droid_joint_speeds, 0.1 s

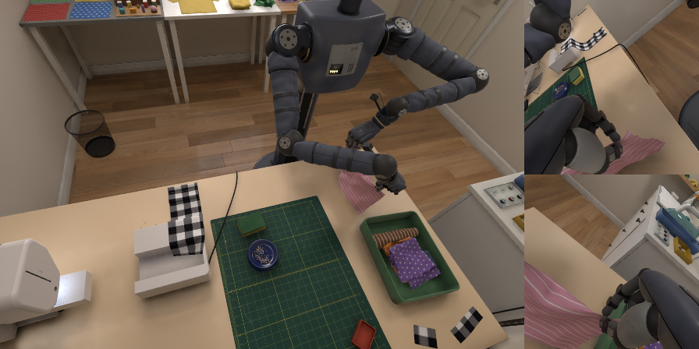R joints 47 7 -45 79 65 -82 -45, 523 53 905, 0 0 -100, -4 100 0, 0, tips 17 39 123, 20 54 124, 7 45 62, -10 43 56, -22 42 51. L joints 76 47 -105 135 61 -43 5, 305 46 905, 2 0 -100, -4 100 0, 0, tips 15 -40 123, 18 -54 124, 7 -45 63, -10 -43 56, -22 -42 51. Torso joints 729. Base. Camera 874 -573 1677, -54 23 -81, 28 96 8

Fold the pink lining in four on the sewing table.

[0.10, -0.25, -0.09, -0.20, -0.13, 0.05, 0.16, 1.00, 0.000, 0.000, 0.000, 0.000, 0.000, 0.000, 0.000, 0.000, 0.000, 0.000, 0.000, 0.000, 0.000, 0.000, 0.000, 0.22, 0.43, -0.16, 0.08, 0.51, 0.10, -0.61, 0.99, 0.000, 0.000, 0.000, 0.000, 0.000, 0.000, 0.000, 0.000, 0.000, 0.000, 0.000, 0.000, 0.000, 0.000, 0.000, 0.001, 0.000, 0.000, 0.00]
